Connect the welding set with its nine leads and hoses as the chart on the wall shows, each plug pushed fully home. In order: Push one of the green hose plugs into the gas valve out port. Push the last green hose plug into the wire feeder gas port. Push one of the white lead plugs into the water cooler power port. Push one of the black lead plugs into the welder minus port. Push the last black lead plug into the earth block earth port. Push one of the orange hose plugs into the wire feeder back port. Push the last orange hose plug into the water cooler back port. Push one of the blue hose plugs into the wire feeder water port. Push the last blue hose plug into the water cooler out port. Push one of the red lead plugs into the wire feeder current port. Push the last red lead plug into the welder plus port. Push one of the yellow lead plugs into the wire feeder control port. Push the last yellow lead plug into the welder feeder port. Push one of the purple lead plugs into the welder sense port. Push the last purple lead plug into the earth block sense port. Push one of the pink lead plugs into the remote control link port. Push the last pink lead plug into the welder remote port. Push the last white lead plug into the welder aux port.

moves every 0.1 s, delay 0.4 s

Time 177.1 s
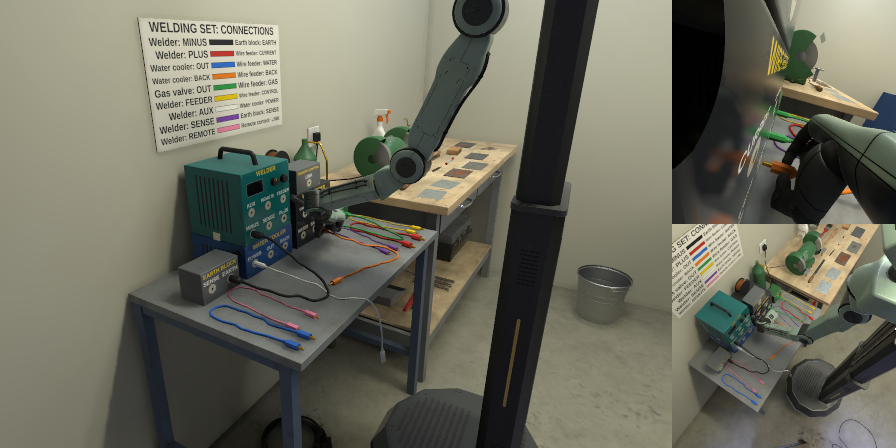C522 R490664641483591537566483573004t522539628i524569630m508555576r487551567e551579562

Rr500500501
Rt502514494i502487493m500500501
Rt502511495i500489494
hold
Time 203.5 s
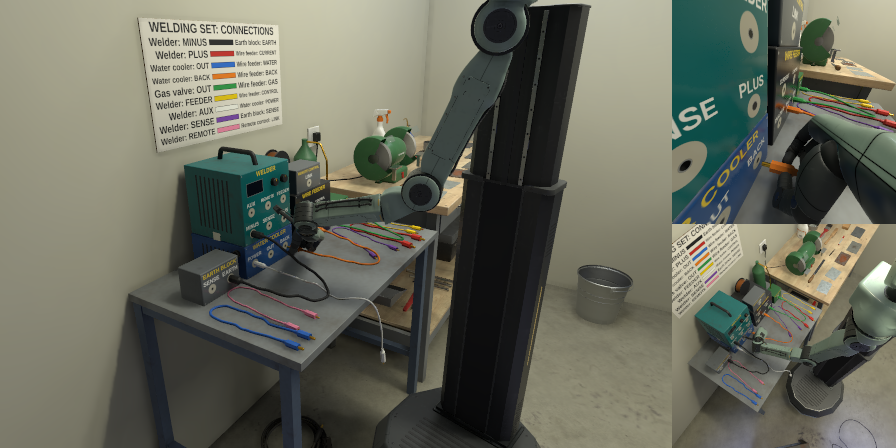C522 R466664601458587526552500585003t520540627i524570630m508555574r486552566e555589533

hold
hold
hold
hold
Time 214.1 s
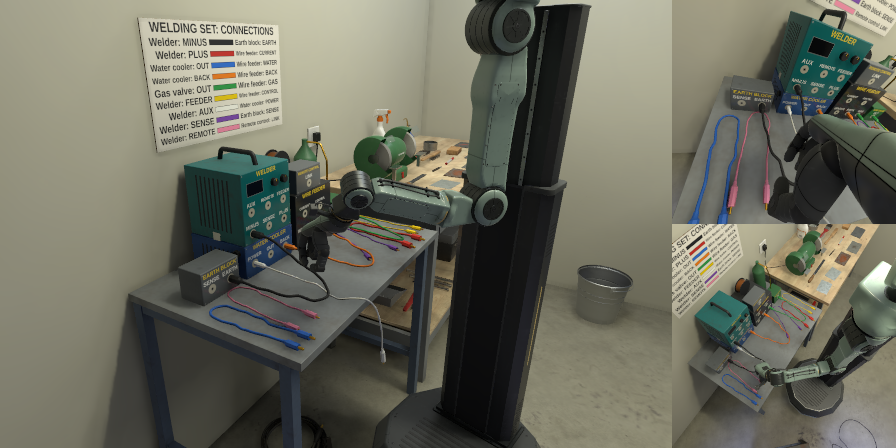C522 R482637507487597478445511583014t522533629i523580630m508552590r487548580e590595523

R500526481500489497500
R500523491
R500517497
R500509499
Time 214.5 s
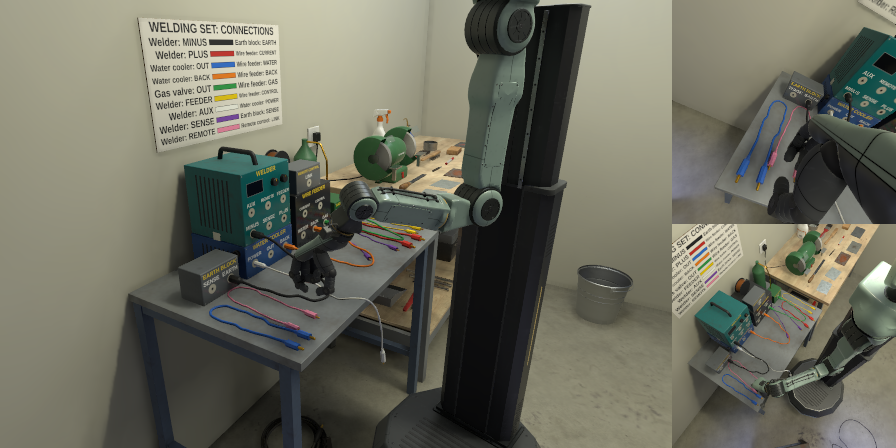C522 R484644487504598479420516559014t522533629i523580630m508552590r487548580e585595521

R500503500
hold
hold
hold
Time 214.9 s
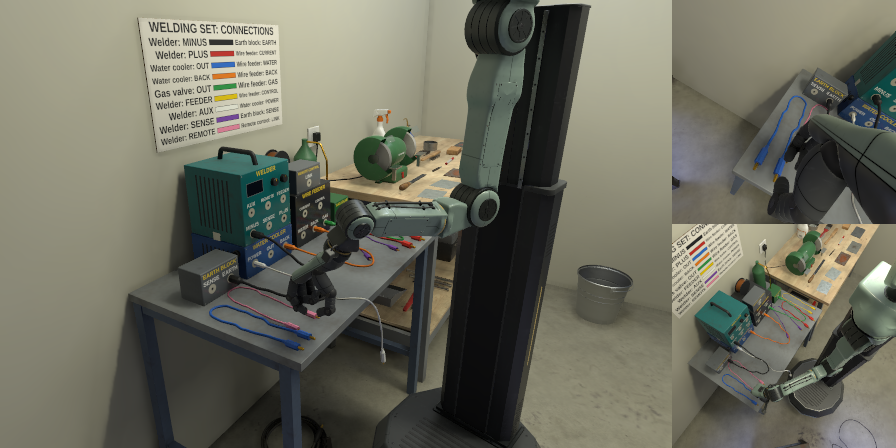C522 R484653483507598479417518553014t522533629i523580630m508552590r487548580e585595520

R500500500500499500500t500497500i499503500
Rt500494500i499506500
Rt500491500i499509500
Rt498490505i498510505
Rt498492506i498508506
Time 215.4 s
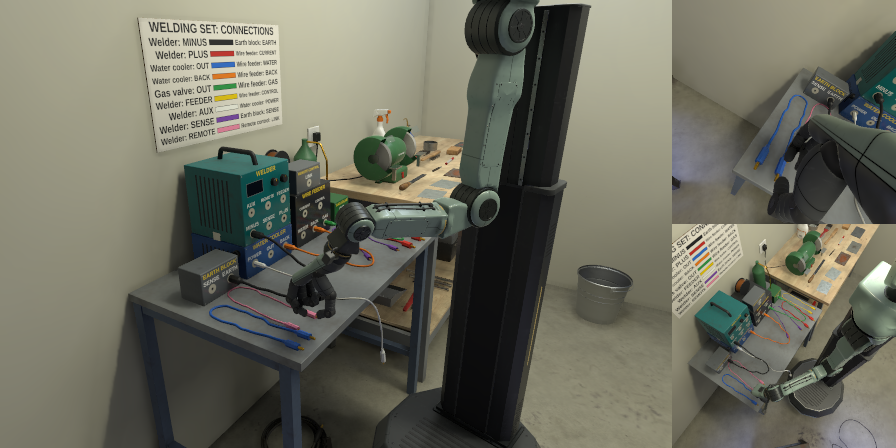C522 R484653483507598479417518553015t522532629i523581630m508552590r487548580e585595520

Rt497495505
Rt499498503
Ri500500501
R500503499
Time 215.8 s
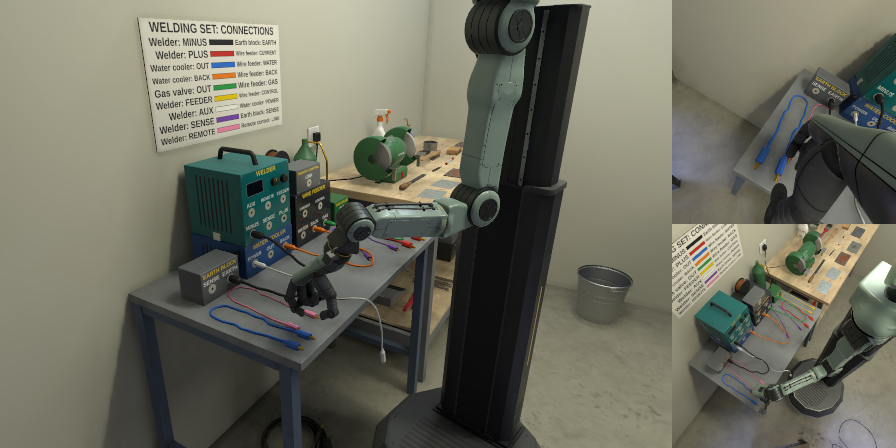C522 R484653483507598479417518553032t521521633i521592635m508552590r487548580e585595520

R498510497t501500500
R496516496
R495520495
R496521495
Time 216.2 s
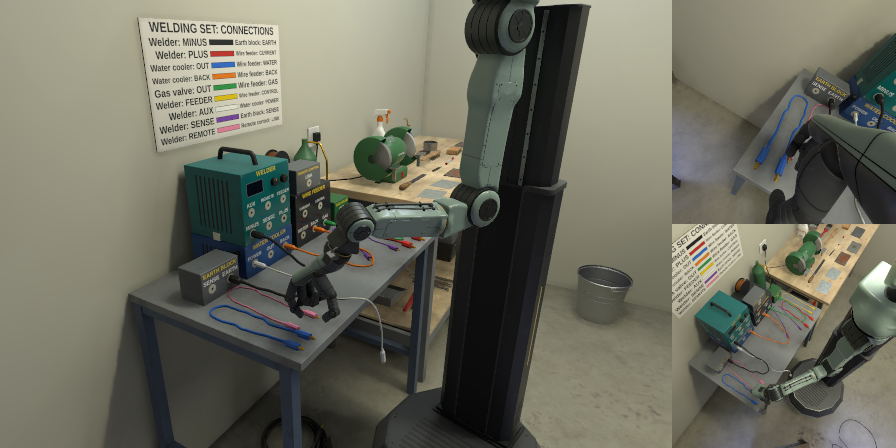C522 R484653483507598479417518553035t520519636i520594637m508552590r487548580e585595520

R498517497
R500511500
R501506501
R502502502
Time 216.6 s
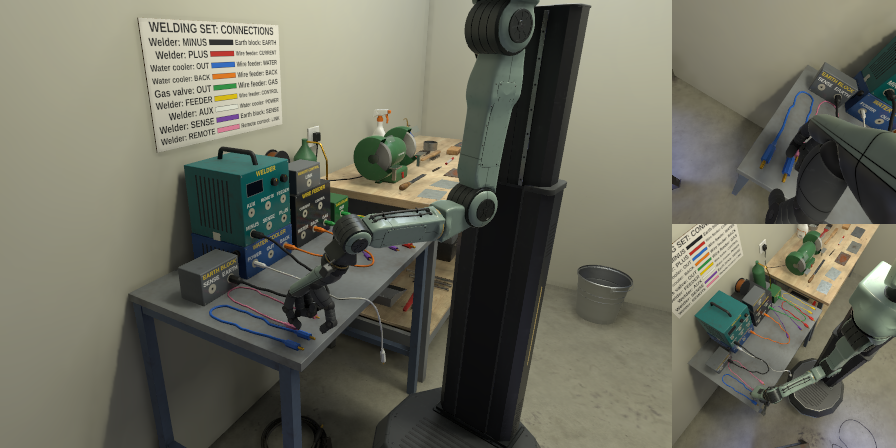C522 R482662481508598479417518552035t521519636i521594637m508552590r487548580e582595519

R503501505
R504500508
R506500510
R507499511
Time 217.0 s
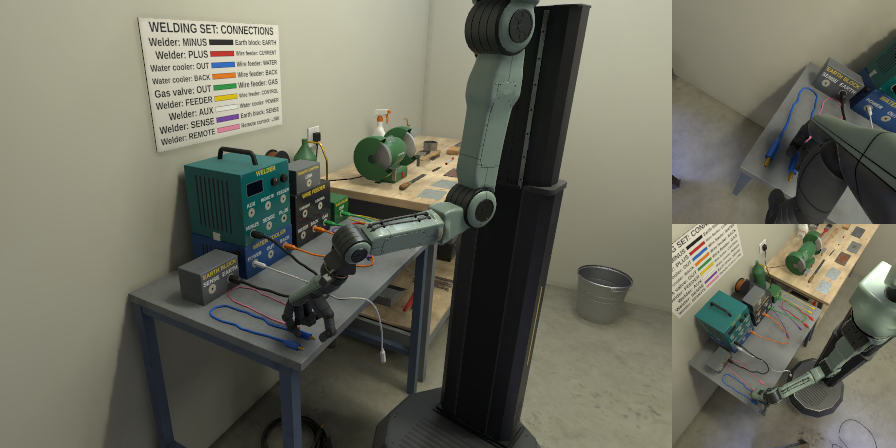C522 R482665481508598479417518552035t521519636i521594637m508552590r487548580e582595519

R507500512
R506497511
R504489507
R502483503
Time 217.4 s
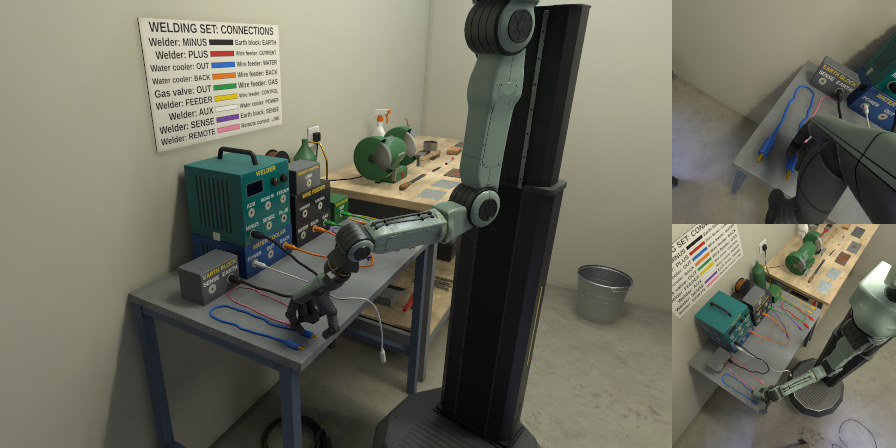C522 R485665485507598479417518552035t521519636i521594637m508552590r487548580e586595521

R500482500
R499485499
R500491499
hold
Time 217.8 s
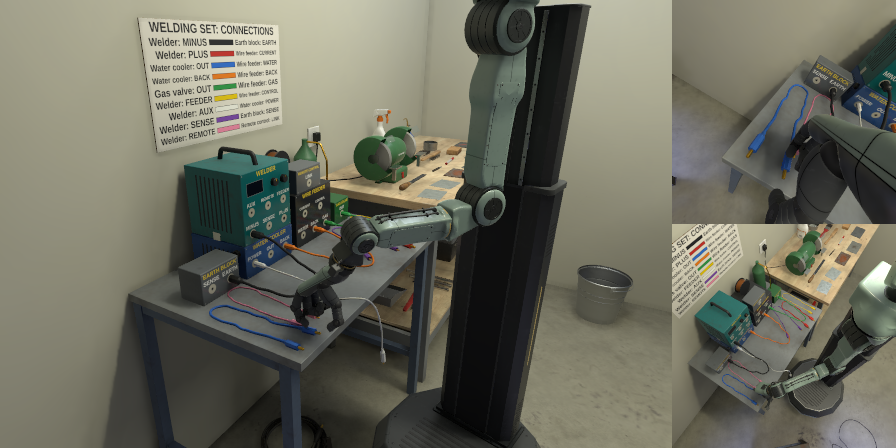C522 R487661488507597479417517553035t521519636i521594637m508552590r487548580e589595523

hold
hold
hold
R497493499499497501500
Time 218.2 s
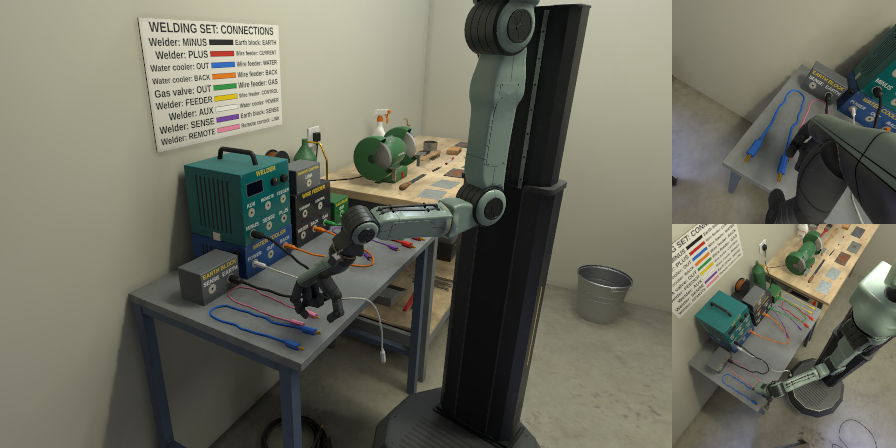C522 R487657488507598479417517553035t521519636i521594637m508552590r487548580e589595522

R495484498499493502500
R491471497498488502500
R487461496497483503500
R479456493495479504500
R473458491494476503500
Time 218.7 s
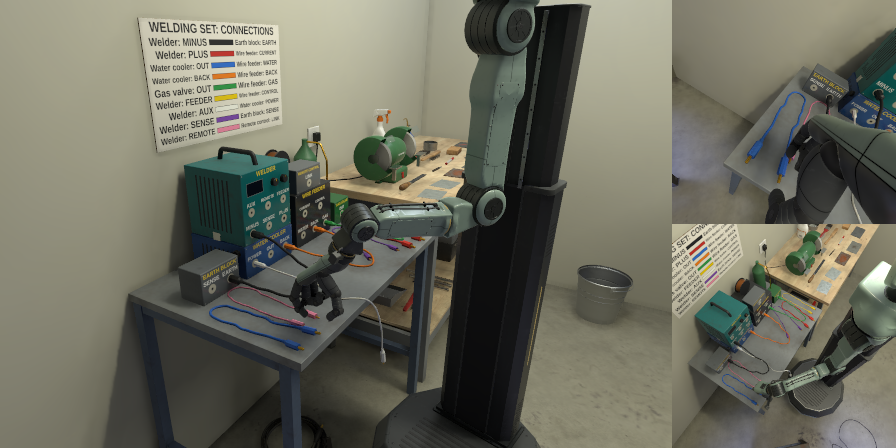C522 R486653488507597479414517548035t521519636i521594637m508552590r487548580e590595523

R470466491495477503500
R471476492495480503500
R478486494496486501500
R486493496498492501500
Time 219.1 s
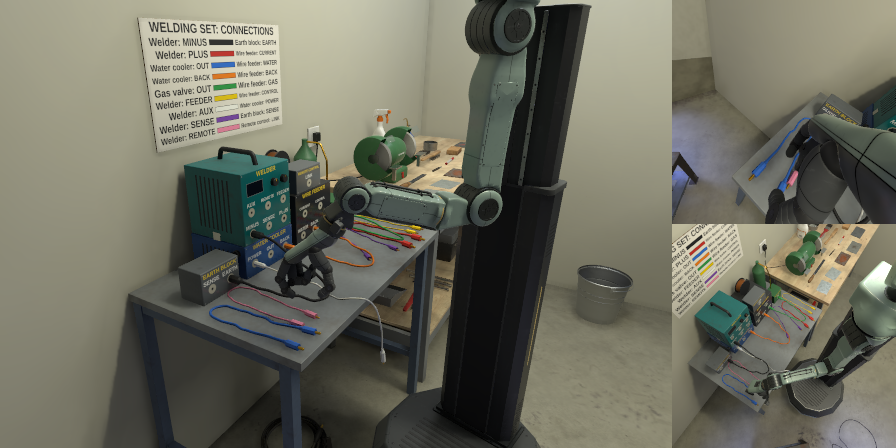C522 R477635485509596475403514519035t521519635i521594637m508552590r487548580e583595521

R494497498499496501500
hold
hold
R500500500
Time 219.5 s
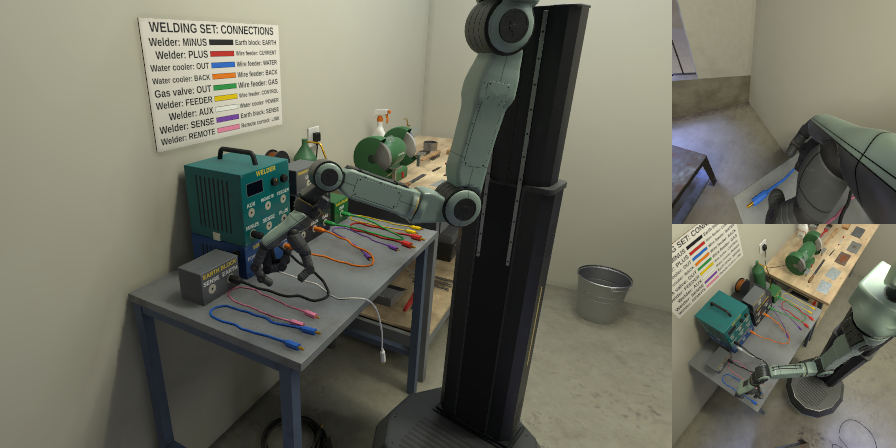C522 R467628482513595473401512495035t521519635i521594637m508552590r487548580e572594519

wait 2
R500502500
R500508500e500509500
R500516500e500518500
R500523500e500522500
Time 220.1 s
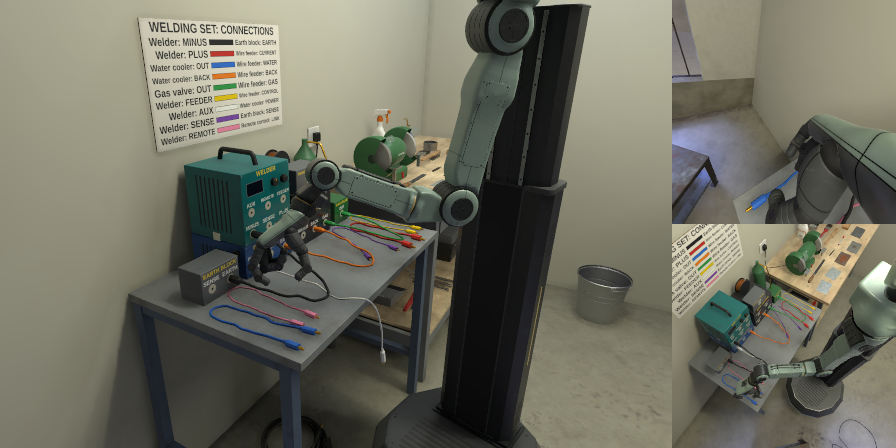C522 R467628482513595472401511494035t521519635i521594637m508552590r487548580e571594519

R500526500e501521500
R500525500e501520500
R500520500e500520500
R500518500e500520500
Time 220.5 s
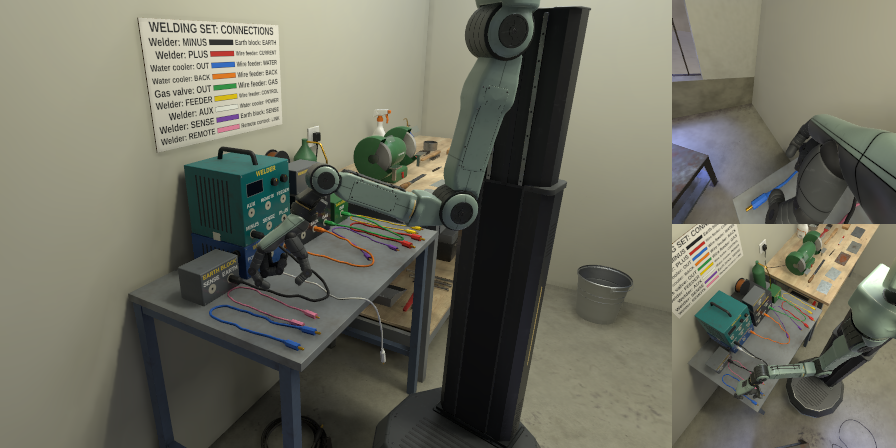C522 R467633482513595472401511494035t521519635i521594637m508552590r487548580e571600519

R500515500e499520500
R500508500e499514500
hold
hold
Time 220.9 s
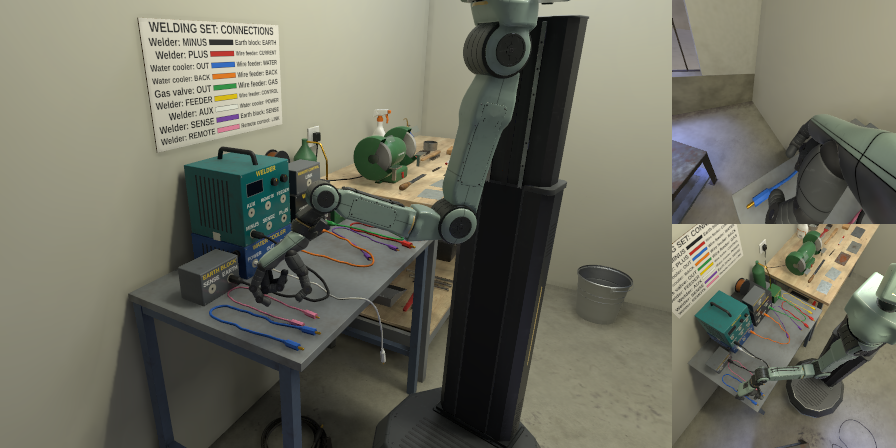C522 R467643482513595472401511494035t521519635i521594637m508552590r487548580e572609519

hold
hold
R501502499499497500500t500501498i500499498
R501504499498492500500t501504493i501496493
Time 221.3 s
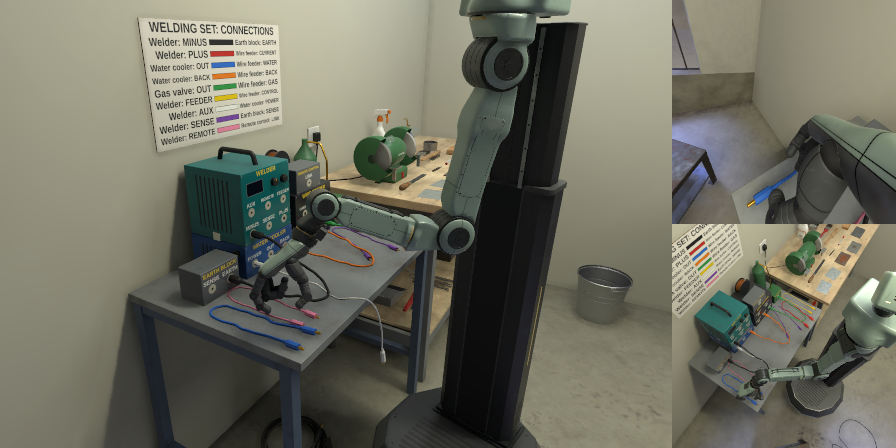C522 R467646482513595472401511494035t521519635i521594637m508552590r487548580e571613519

R501507499496486501500t502508494i502493494
R501509499495481501500t501510496i501491496
R502512499493476500500t500503501i500499500
R502513498492473499500t500507497i501492497m500500497r500500498
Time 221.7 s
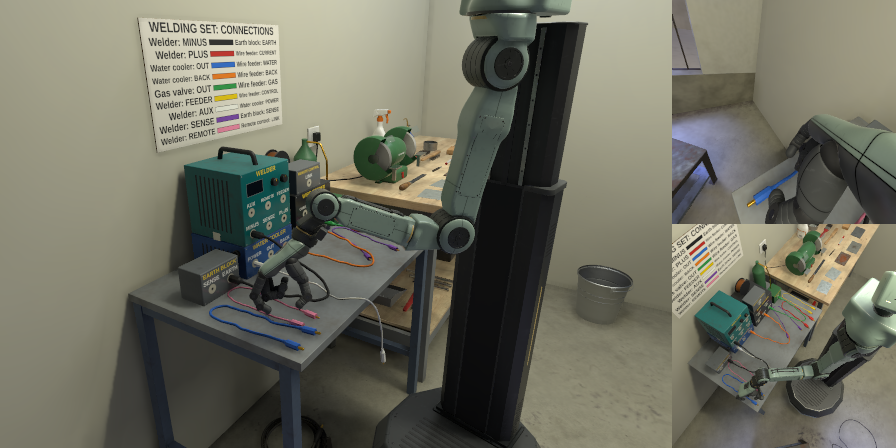C522 R467647482513595472401511491034t521519634i521593636m508552590r487548580e571612519

R501514498492472499500t500496499i500498500m499500500r500501500
R501514498492471498500t501499499i501496500m500500501r500500501
R502514498493472497500t500501501r500500501
R502513498494473497500i500499500
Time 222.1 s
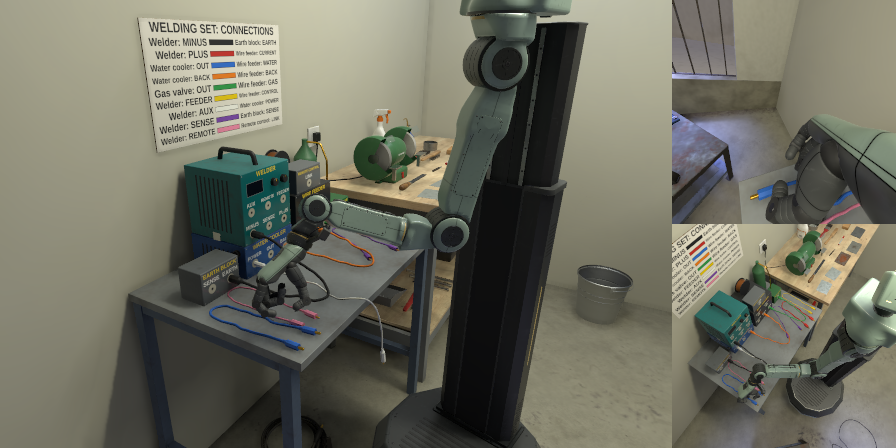C522 R468651481522593470409508459022t522528630i522586631m508552590r487548580e565611521

R502512498494476497500t500503500
R502510498495479497500t501508497i501491497m500500497r500500498
R502508498497483497500t500499500i500499500m500500499r500499500
R501505499498489498500t500501500i500499500r500500501
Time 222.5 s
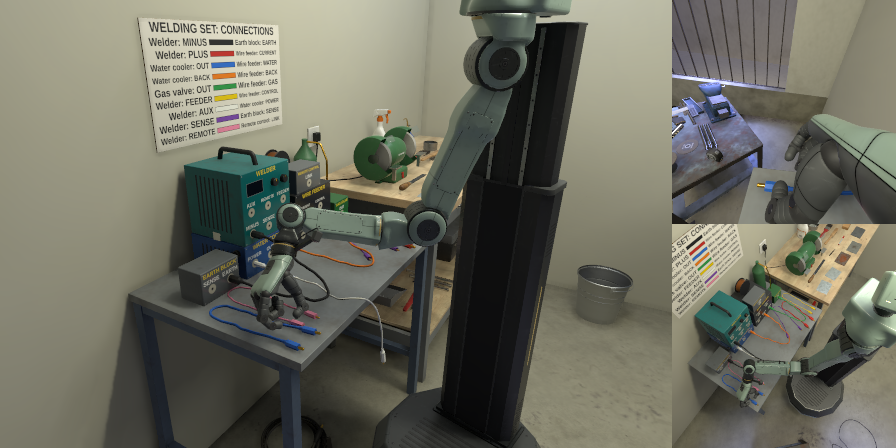C522 R470657480538589473435504424019t522529629i523581630m508552590r487548580e548606522

R500502500499495499500t499498502i499505502m500500502r500500501
R500500500m500500501
Rt500499500
hold
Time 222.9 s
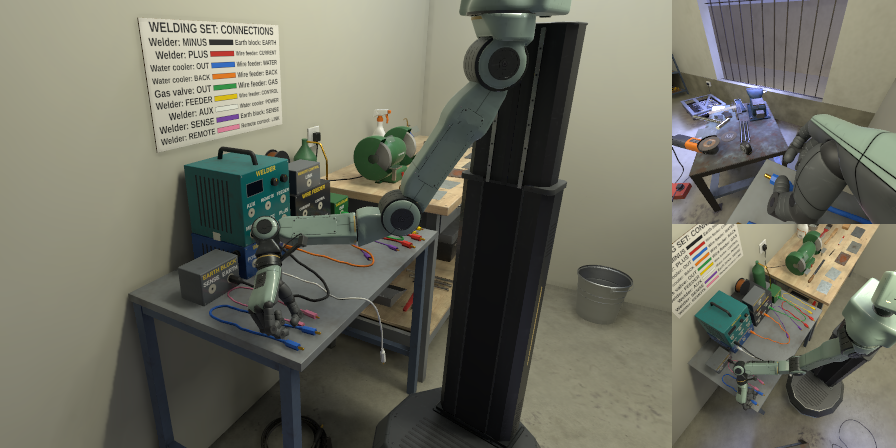C522 R471661480549585480461500408013t522533628i523577629m508552588r487548579e535599522

hold
hold
R500504500
R500509500
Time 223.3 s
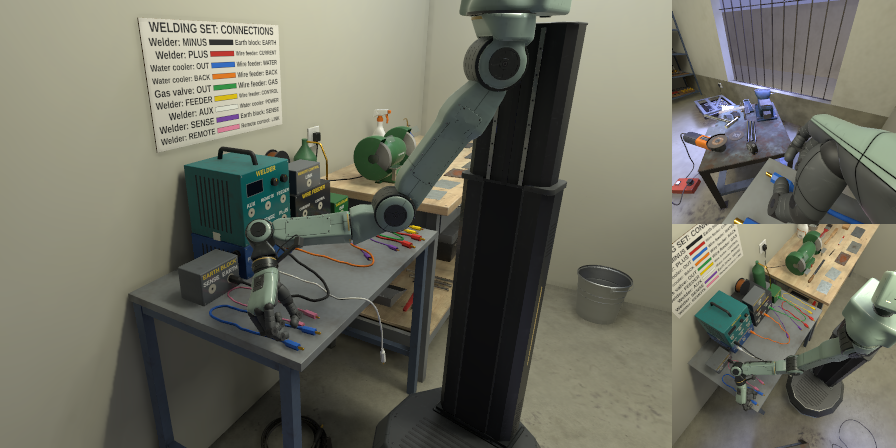C522 R471662480549585480463500407016t522532629i523581631m508552590r487548580e534599522

R500514500
R500517500
R500517500
R500514500
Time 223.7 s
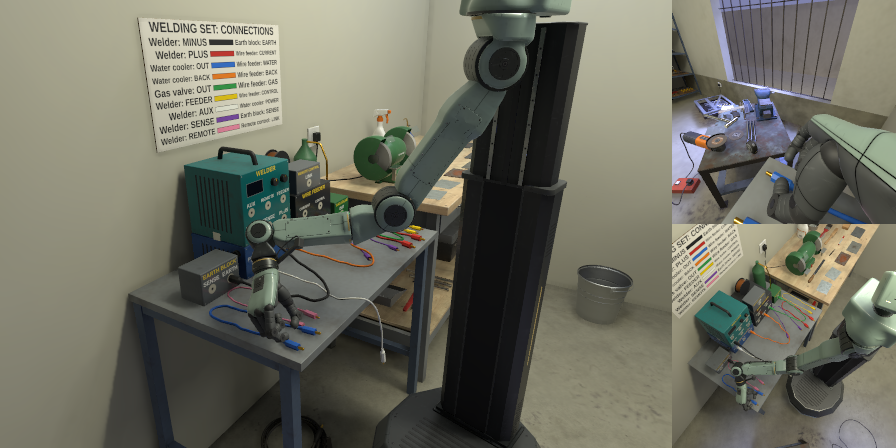C522 R471664480549585480463500407016t522532629i523581631m508552590r487548580e534598522

R500510500
R500506500
R500503500
hold
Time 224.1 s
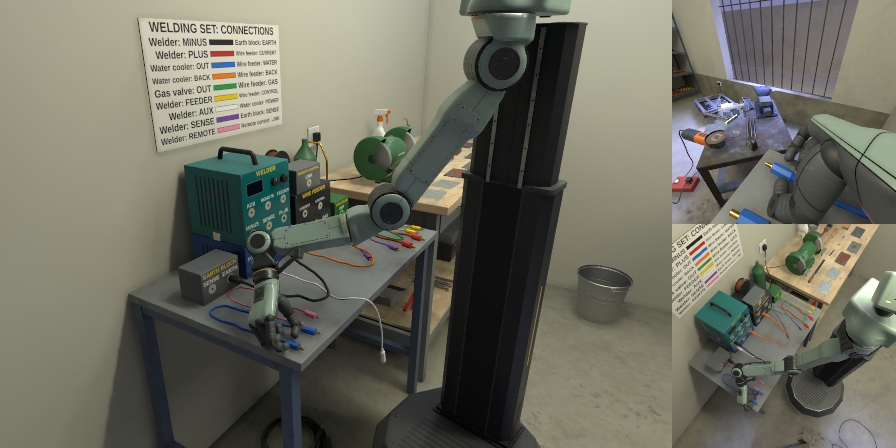C522 R471671480550584480463500407016t522532629i523581631m508552590r487548580e531596522

hold
hold
hold
Rt500503500i501496500
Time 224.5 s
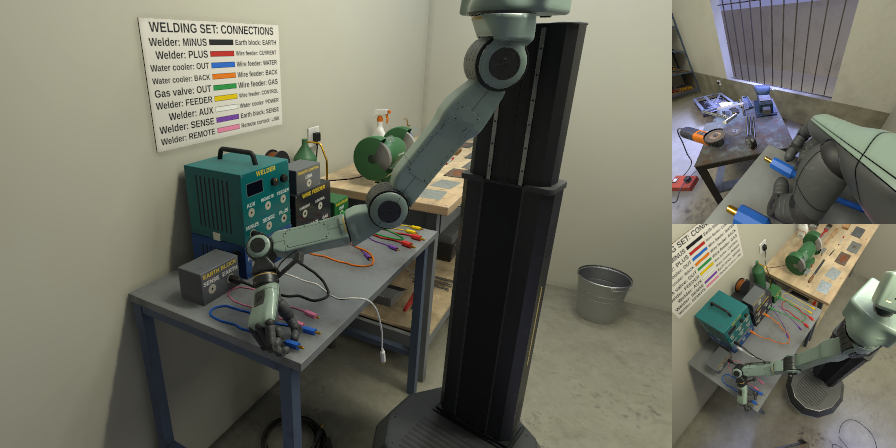C522 R471672480549585480463500407016t522532629i523581631m508552590r487548580e530596521

Rt500505500i501495500
Ri501495500
Ri500495500
Ri500495500
Rt499502500i500495500
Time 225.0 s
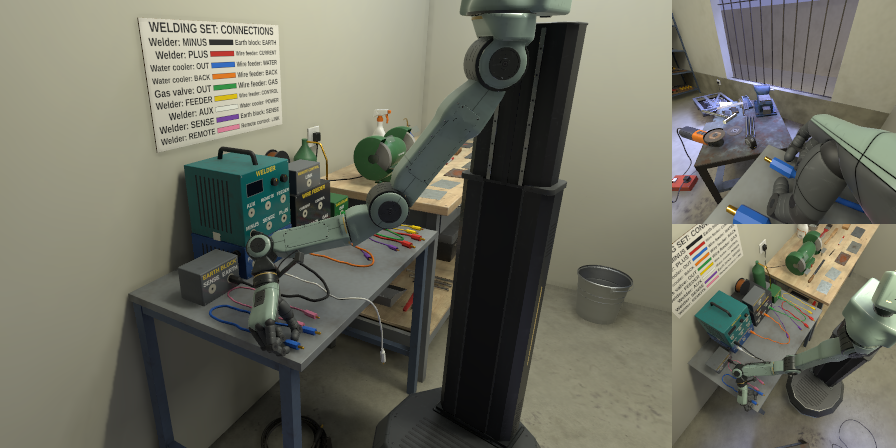C522 R471672480549585480463500407012t523534629i524578631m508552590r487548580e531596521

Rt499502500i500495500
Rt499499500i500499500
Rt500509496i502491495m500500498r500500498
Rt502518491i504483489m500499496r500500496
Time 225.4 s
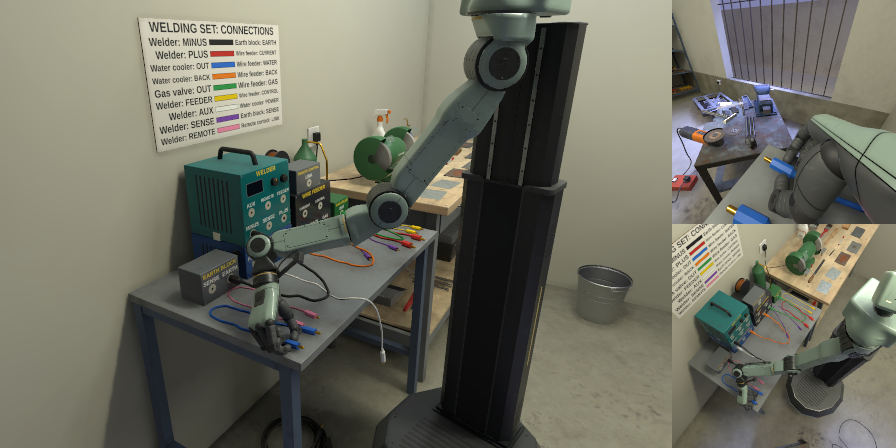C522 R471672480549585480463500407007t523537629i524572631m508552590r487548580e531596521

Rt503525488i505478486
Rt502520491i504482490m500500496r500500496
R501498500t502516493i503485492m500500496r500500497
R501493500m500500496r500500497
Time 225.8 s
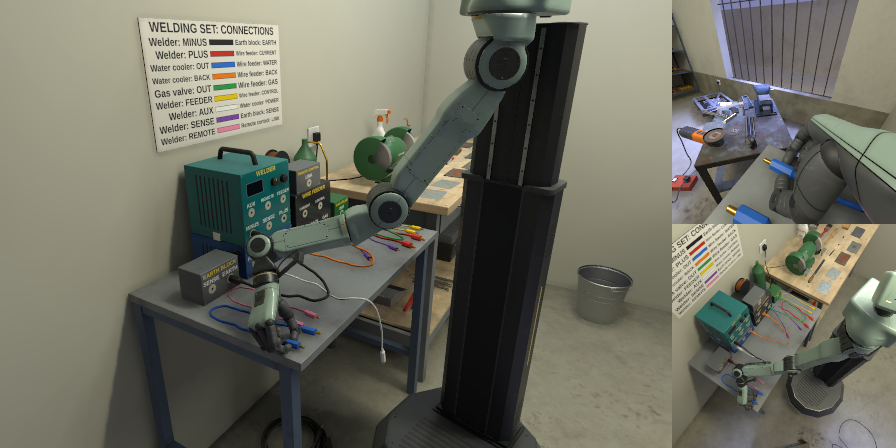C522 R471672480549585480463500407004t523538628i524570630m508552588r486548578e531596521

R500487500t502515494i503485493m500500496r500501497
R499481500t502510496i502489495m500500496r500501497
R500480500t502511495i502488494m500500496r500501497
R501484500t503514494i502486492r500501497
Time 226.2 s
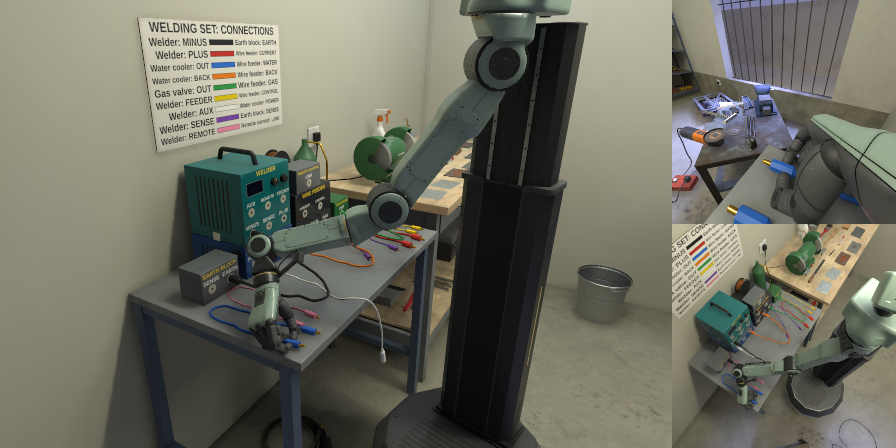C522 R471671480549585480463500407002t522539628i524570630m508552582r486548574e531597522

R500491500t503517492i503484490m500501498r500501497
Rt503519491i502482489r500501498
R500499500t503515493i502485491m500501498r500501498
Rt503510496i502489495m500501498r500502498
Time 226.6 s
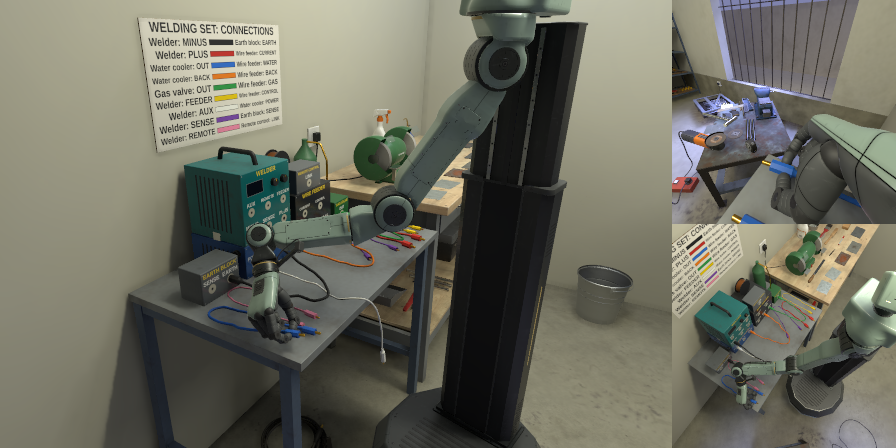C522 R471663480549585480463500407003t521539628i526570631m508552578r486550570e534599522

Rm500501498r500501499
Rm500501500
R499499500i500489494
R499494501499503499500
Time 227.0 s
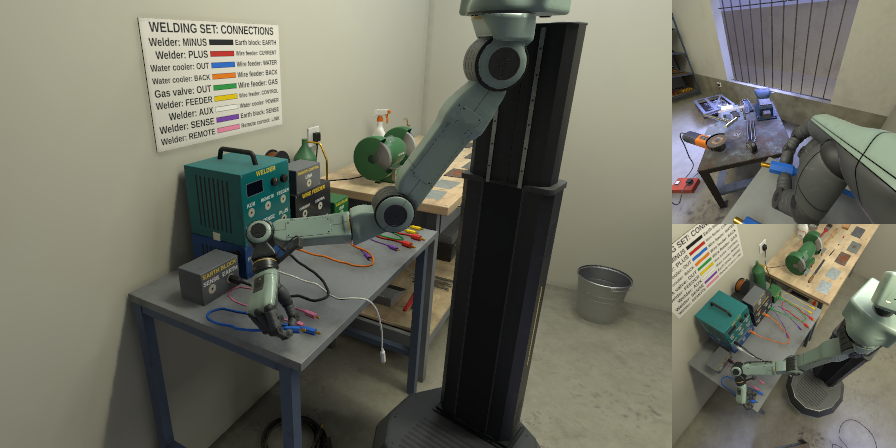C522 R471662480549585480463500407002t520540628i530569631m508553576r486552567e534599522

R500487502498508497500
R500478504497513494500
R500469506496518492500
R500461508494523491500t503513494i503487492r500500501
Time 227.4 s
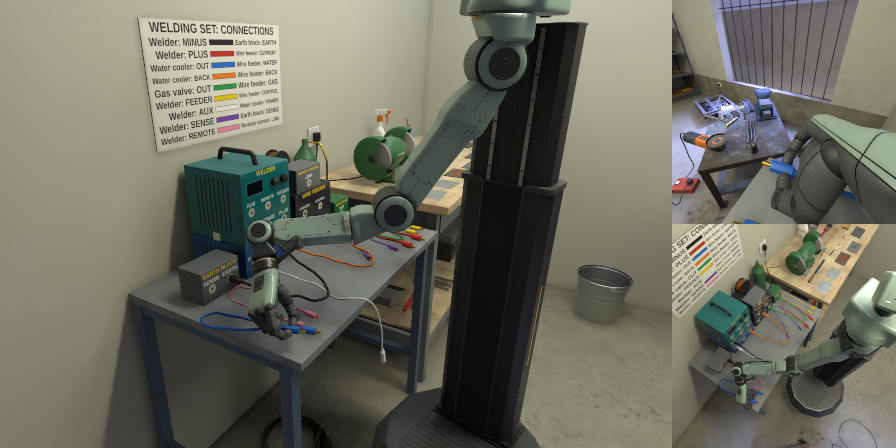C522 R471661480550584479461500408004t521539628i524570631m508554575r486552566e535599522

R500456509493526490500t503516493i503485491
R500454509491527490500t503518491i503483489
R500454508490526491500t504520490i504481488
R500454507489526492500t504522489i504479486
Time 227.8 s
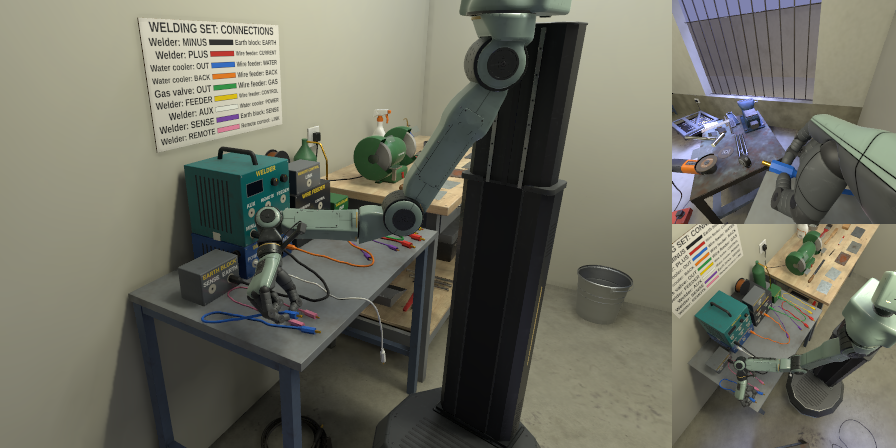C522 R471648481549577460438500422004t521539628i525569631m508554575r486552567e544604525

R500455508488527493500t505522489i504478486
R500455508487527495500
R498455508487526497500
R496455509486526500500
